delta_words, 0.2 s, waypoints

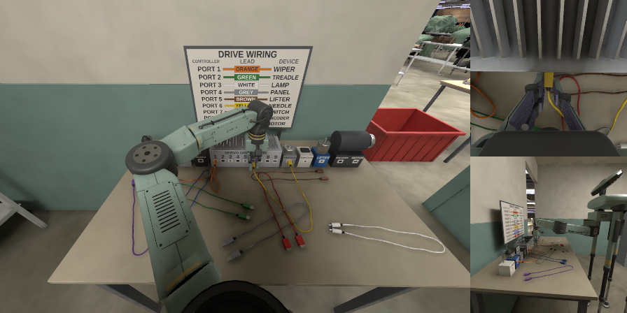R 81 488 528, 0 100 3, 100 0 0, 15. Base. Head 0 40. Camera 543, 0 64 77, 100 0 0

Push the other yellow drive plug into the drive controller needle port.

R left 1 away 10 tipaway 0 close 15 B501500500
